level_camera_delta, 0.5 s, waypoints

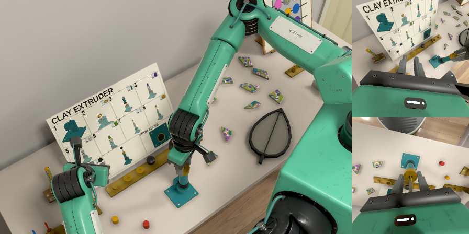R 22 1085 687, 0 100 0, -52 0 -85, 37. L -222 987 626, 9 71 70, 99 -1 -11, 20. Base. Camera 2044, 0 78 63, 100 0 0

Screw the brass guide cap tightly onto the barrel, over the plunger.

R500499499499624500490 L501499500500500500500 B500500500
